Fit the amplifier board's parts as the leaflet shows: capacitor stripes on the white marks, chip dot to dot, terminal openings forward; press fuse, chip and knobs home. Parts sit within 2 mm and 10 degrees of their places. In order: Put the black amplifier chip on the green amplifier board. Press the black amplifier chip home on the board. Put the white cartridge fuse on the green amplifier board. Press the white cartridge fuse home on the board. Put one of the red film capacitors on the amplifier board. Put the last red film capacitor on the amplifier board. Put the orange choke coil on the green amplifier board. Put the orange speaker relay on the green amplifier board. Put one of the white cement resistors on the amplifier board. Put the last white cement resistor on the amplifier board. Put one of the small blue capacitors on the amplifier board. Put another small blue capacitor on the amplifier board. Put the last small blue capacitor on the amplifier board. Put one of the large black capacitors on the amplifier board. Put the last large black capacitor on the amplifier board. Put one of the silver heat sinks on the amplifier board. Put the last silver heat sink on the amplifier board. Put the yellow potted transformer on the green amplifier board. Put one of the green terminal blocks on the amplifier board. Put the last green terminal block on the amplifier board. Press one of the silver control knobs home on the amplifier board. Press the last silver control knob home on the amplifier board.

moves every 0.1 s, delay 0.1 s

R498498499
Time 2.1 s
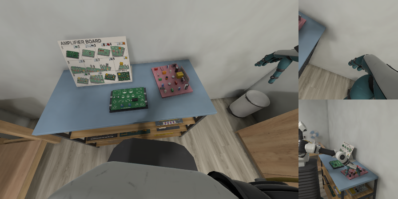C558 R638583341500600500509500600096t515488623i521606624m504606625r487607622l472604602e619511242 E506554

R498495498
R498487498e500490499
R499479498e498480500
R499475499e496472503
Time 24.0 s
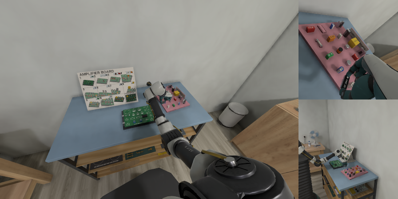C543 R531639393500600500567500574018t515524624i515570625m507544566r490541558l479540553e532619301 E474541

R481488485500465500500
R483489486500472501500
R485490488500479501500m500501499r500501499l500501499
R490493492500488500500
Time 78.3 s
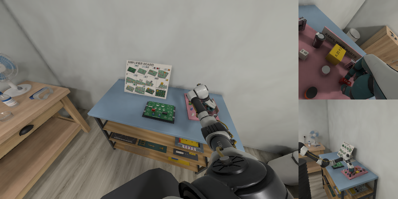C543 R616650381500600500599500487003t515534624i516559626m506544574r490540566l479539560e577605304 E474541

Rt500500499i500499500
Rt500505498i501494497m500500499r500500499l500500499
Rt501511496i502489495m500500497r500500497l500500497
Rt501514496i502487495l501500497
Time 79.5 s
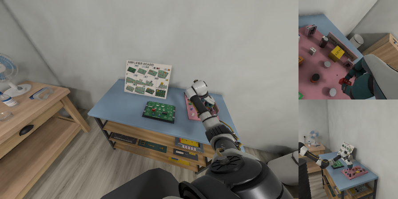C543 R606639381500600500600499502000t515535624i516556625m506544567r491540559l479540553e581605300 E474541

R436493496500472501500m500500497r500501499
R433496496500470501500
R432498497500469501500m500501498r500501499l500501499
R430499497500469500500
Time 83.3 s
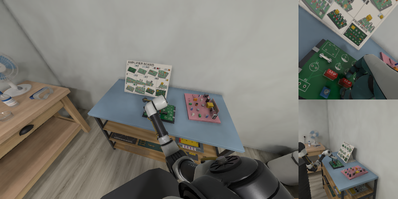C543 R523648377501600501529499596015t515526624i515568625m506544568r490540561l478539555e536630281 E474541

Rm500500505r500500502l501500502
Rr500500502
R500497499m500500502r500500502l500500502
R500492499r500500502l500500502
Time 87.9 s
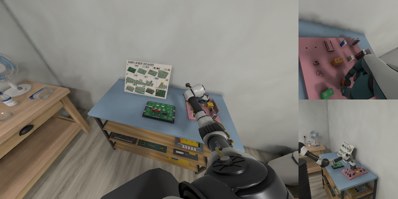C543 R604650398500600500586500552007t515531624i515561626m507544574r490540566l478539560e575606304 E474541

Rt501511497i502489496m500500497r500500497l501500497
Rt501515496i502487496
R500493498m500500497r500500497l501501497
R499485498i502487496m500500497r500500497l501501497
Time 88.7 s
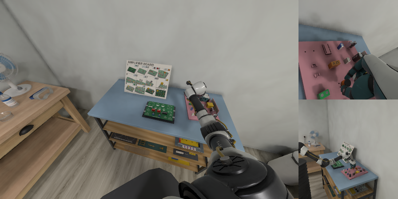C543 R605644398500600500586500552005t515532624i516559625m507544568r490540560l479540554e577604304 E474541

Ri502487495m500500497r500501498l500501498
hold
hold
R492493497500499500500m500501498r500501498l500501499
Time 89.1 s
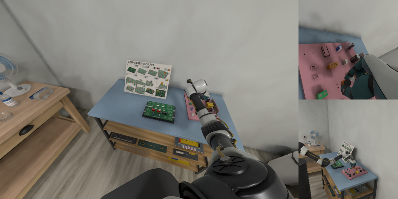C543 R604641398500600500586500552005t515532624i516559625m507544565r490541558l478541552e577604304 E474541

R482488496500497500500
R467487494501490500500
R454490492500483500500r500502499
R443494489500477500500
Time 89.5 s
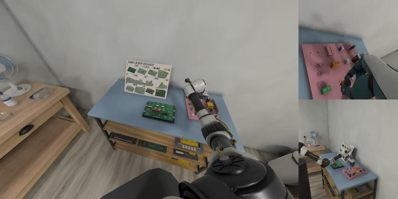C543 R598638397500600500583500556005t515532624i516559625m507545563r490542556l478542551e578605303 E474541

R438495489500474500500
R434497489500472500500
R432498489500471500500
R431499488500471501500
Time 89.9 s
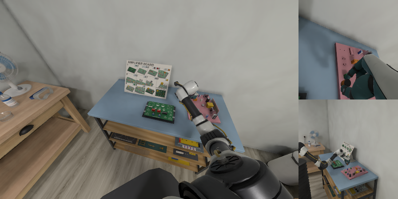C543 R575637394500600500560499580005t515532624i516559625m507545563r490543556l478542551e576612297 E474541

R432499488499472501500
R431498489499471501500
R431498489500471500500
R430498489500471500500
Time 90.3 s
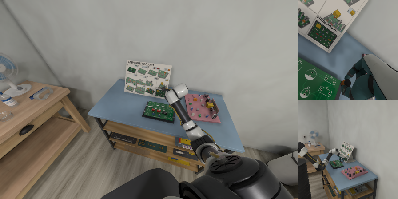C543 R549637390500600500525500597005t515532624i516559625m507545563r490543556l478542551e564619294 E474541

R430498489500471501500
R432498489500471501500
R434501489500472501500
R441506489500476500500
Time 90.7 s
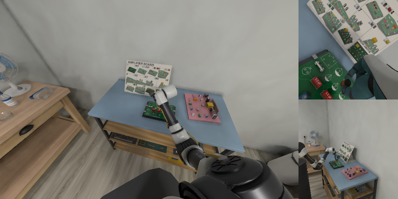C543 R522637385500600500486500599005t515532624i516559625m507545563r490543556l478542551e547624293 E474541

R449511491500480500500
R468515493500487500500
R483516496
R495511498
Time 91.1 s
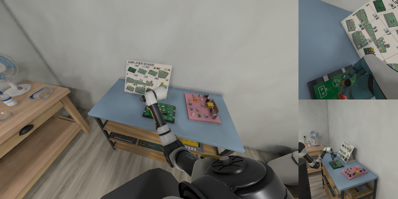C543 R503641382501600500459501591005t515532624i516559625m507545563r490543556l478542551e533625291 E474541

R498506499
hold
hold
hold
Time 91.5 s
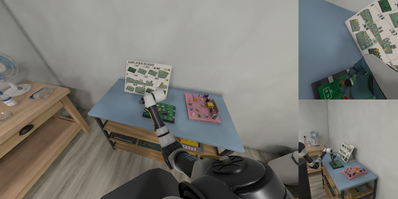C543 R501645382500600500459500591005t515532624i516559625m507545563r490543556l478542551e532626290 E474541

hold
R499499499
R499500499
R499501499
R499502499
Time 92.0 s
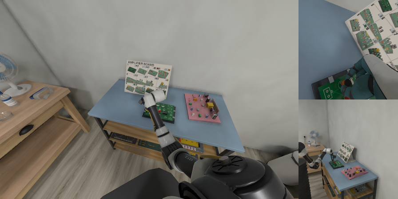C543 R501645382500600500459500591005t515532624i516559625m507545563r490543556l478542551e532626290 E474541

R499503499
R499503499
R500503499
R500502498
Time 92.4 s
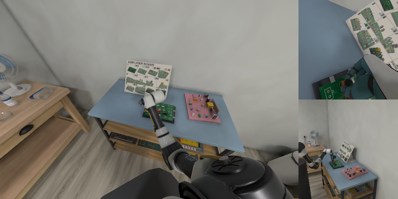C543 R501647382500600500459500591005t515532624i516559625m507545563r490543556l478542551e532626289 E474541

hold
hold
Rt502511497i502491497
Rt500504499i500497499
Rt500499500i500501500
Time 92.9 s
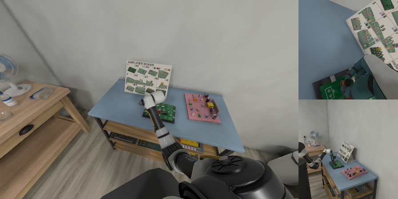C543 R501648382500600500459500591005t515532624i516559625m507545563r490543556l478542551e532626289 E474541

R499498499t500497500i499503500
Rt500495500i500504500
Rt500487500i499514500m500498503r500498504l500498504
Rt500491500i500512500m500499504l500499503
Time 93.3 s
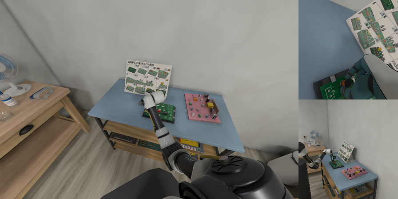C543 R501648382500600500459500591010t515529624i515562625m507545563r490543556l478542551e532626289 E474541

Rt500495500i500507500m500499508r500498507l501498506
R500498499r500500504l501500503
Rm499500506r500500504l500500503
Rl500500502
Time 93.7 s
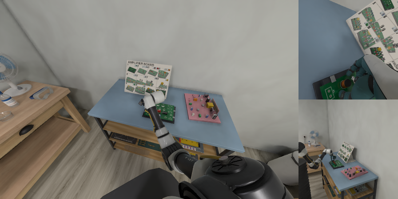C543 R501648382500600500459500591023t515520624i515573626m507543570r490541562l479540557e532626289 E474541

Rr500500502l500499503
R500496499m500500501r500500502l500500501
R502489499l501500501
R506481499500502500500r500499501
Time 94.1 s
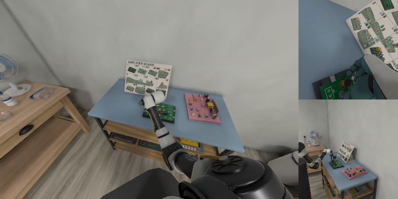C543 R501647382500600500459500591023t515520624i515573626m506543574r490541565l478539559e532626289 E474541

R520478499500511500500
R535479499500521500500
R548483500500528500500
R552486500500530500500
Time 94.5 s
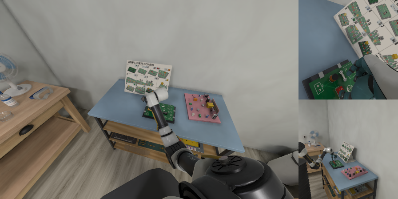C543 R511640382500600500476500597023t515520624i515573626m506543574r490540566l479539560e536626290 E474541

R553490500500531500500
R552491500500532499500
R553492500500532499500
R552492499500531499500
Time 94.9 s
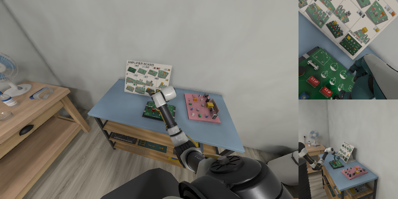C543 R531636383500600500518500598023t515520624i515573626m506543574r490540566l479539560e547625291 E474541

R553493499500531500500
R550492500500529500500
R540494500500521499500
R526495499500511499500
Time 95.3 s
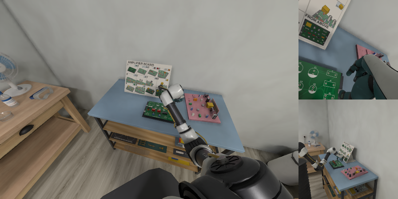C543 R551634383499600500555501584023t515520624i515573626m506543574r490540566l479539560e559622293 E474541

R513497499
hold
hold
hold
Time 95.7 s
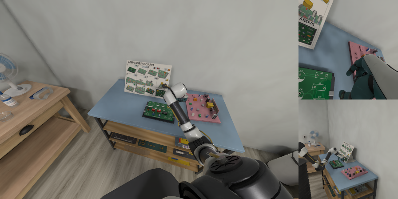C543 R556634384500600500560500580023t515520624i515573626m506543574r490540566l479539560e564620294 E474541

B503499500
B511497500
B522493501
B533490501
B540487501
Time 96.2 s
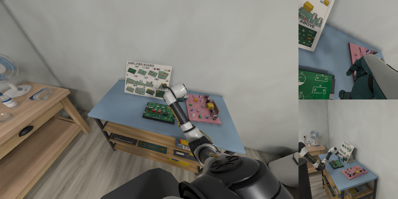C543 R556633384500600501559500580023t515520624i515573626m506543574r490540566l479539560e564620296 E474541

B543487501
B540487502
B533490501
B523493501
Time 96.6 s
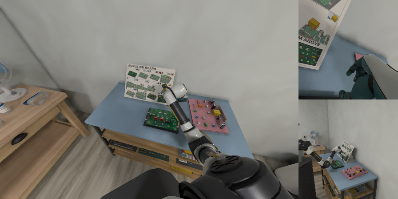C543 R557634383500600500559500580023t515520624i515573626m506543574r490540566l479539560e564620293 E474541

B511497500
hold
hold
hold
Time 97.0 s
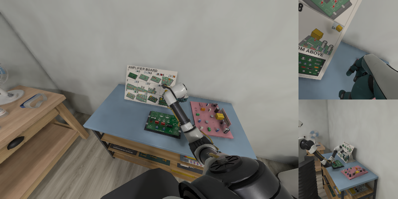C543 R557634382500600500559500580023t515520624i515573626m506543574r490540566l479539560e565620292 E474541

hold
hold
hold
hold
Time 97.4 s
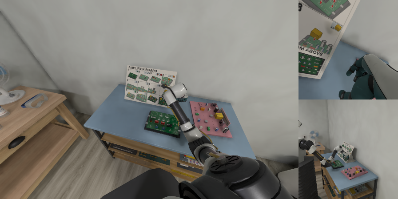C543 R556634384500600500559500580023t515520624i515573626m506543574r490540566l479539560e564620294 E474541

hold
R511499498500505500500
R524500499500511500500
R541502500500521500500
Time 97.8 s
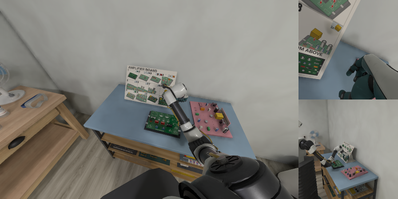C543 R557634384500600500561500579023t515520624i515573626m506543574r490540566l479539560e565620294 E474541

R552502500500529500500
R558503500500534500500
R559502500500535499500
R559503500500535499500
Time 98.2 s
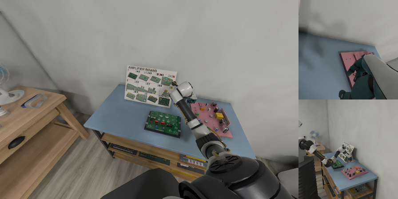C543 R576636384499600500584501554023t515520624i515573626m506543574r490540566l479539560e573614296 E474541

R558504499500535499500
R558505499500535499500
R555506500500533499500
R542508499500523499500
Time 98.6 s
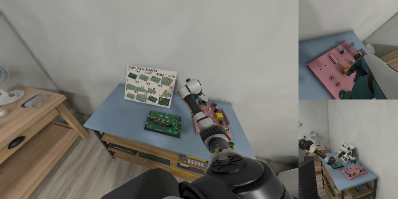C543 R599638384499600500600501509023t515520624i515573626m506543574r490540566l479539560e576607302 E474541

R527509499501513499500
R513506498
hold
hold
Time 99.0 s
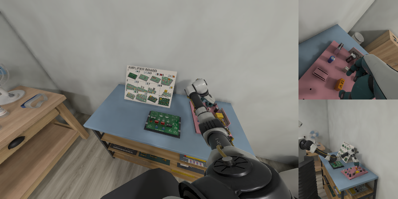C543 R612642384500600500599500486023t515520624i515573626m506543574r490540566l479539560e575602307 E474541

R498498499500500500500
hold
hold
hold
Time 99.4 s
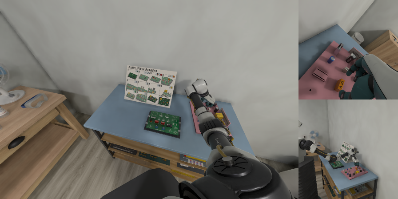C543 R612642385500600500599500486023t515520624i515573626m506543574r490540566l479539560e575602307 E474541

R499502498
R499506498
R499510498
R499509499
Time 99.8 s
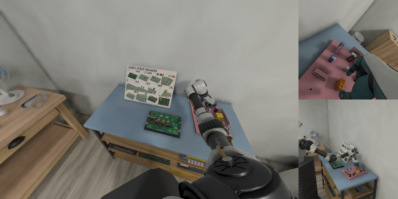C543 R612644385500600500599500486023t515520624i515573626m506543574r490540566l479539560e574603307 E474541

R500509498
R500508498
R499505498
hold
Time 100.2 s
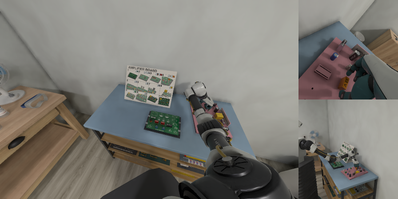C543 R612648385500600500599500486023t515520624i515573626m506543574r490540566l479539560e573604307 E474541

hold
hold
Rt500505500i499495500
hold
Rt500505500i500494500
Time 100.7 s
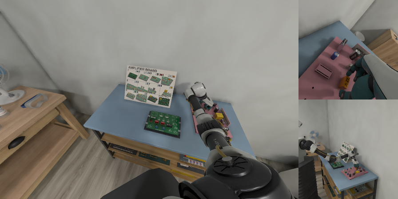C543 R612648385500600500599500486020t515522624i515571626m506543574r490540566l479539560e573604307 E474541

Rt500504500i500494500
Rt500504500i500494500
Rt500502499i500497499
Rt500507498i501492497m500500499r500500499l500500499
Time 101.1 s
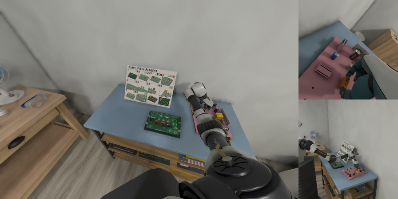C543 R612648385500600500599500486014t515526625i515567626m506543574r490540566l479539560e573604307 E474541

Rt501513497i502487496m500500497r500500497l500500497
R500497498t501515496i502486496
R499489498m500500497r500500497l501500497
R495479498500499500500m500500497r500500497
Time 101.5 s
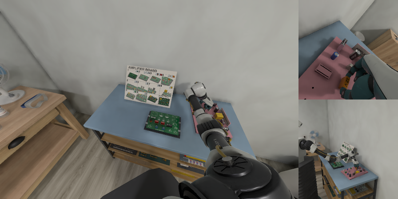C543 R612648384500600500599500486013t515526624i515565625m506543571r490540563l479539557e573604307 E474541

R483473497500490500500m500500497l500500498
R469472494500480500500m500500497r500500497l500500498
R456477491500472500500
R451481491500469500500m500500497r500500497l500501498
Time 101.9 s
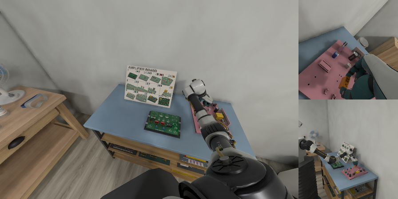C543 R604639383500600500600500503013t515527624i515565625m506543567r491540560l479540554e577605303 E474541

R448487492500468500500
R448489492499467500500m500500497r499501498l500501498
R447492492499467501500
R447492492500467501500
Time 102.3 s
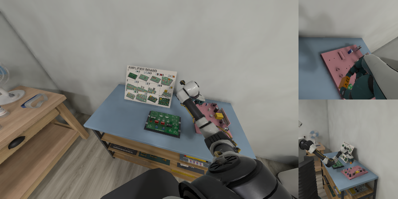C543 R584634380501600500589499545013t515527624i515565625m506544564r490540557l479541552e581610295 E474541

R447492492500467501500m500501499r500502499l500501499
R447492492500468500500
R446492492500467500500
R447493492500468501500
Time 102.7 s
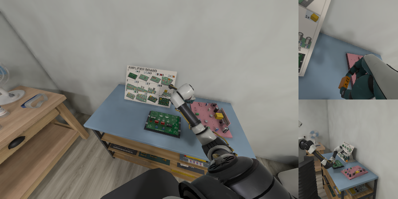C543 R564632378501600500562499578013t515527624i515565625m506544563r490542556l478542551e578616290 E474541

R448493492500468501500
R451492493500471501500
R460493494500479500500
R471495496500489500500
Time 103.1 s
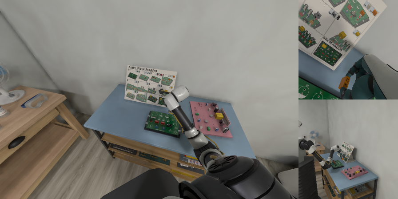C543 R545630375500600500525500597013t515527624i515565625m506544563r490542556l478542551e569622288 E474541

R484497497500496501500
hold
hold
R500498499500500500500
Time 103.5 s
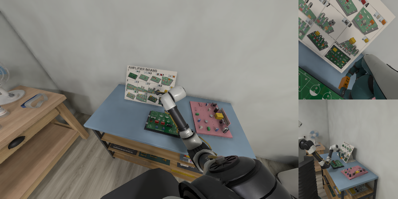C543 R539629374500600500519500598013t515527624i515565625m506544563r490542556l478542551e563624288 E474541

hold
hold
B499499500
B497497501
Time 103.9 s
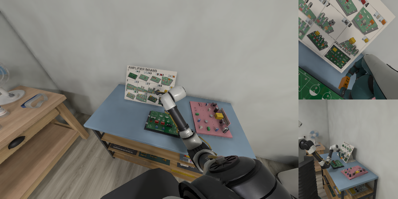C543 R539629374500600500519500598013t515527624i515565625m506544563r490542556l478542551e562624288 E474541

B493493503
B489489504
B486485505
B483482506
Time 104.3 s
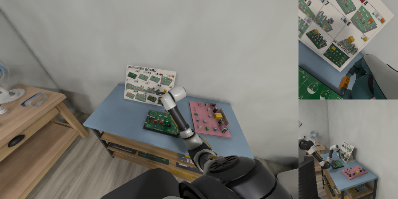C543 R540629374500600500519500598013t515527624i515565625m506544563r490542556l478542551e563624288 E474541

B479478507
B475475508
B473473510
B471470511
